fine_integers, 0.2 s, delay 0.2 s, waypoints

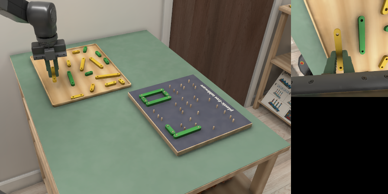R 597 142 59, 0 -1 -100, 72 -70 1, 13. Base. Camera -85 -585 654, 72 36 -59, 47 -88 3
59733,14207,5893,28870,12239,-16,1283,0,0,0

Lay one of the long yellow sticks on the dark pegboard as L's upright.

61035,8634,7118,29600,10466,-57,32,16,57,2
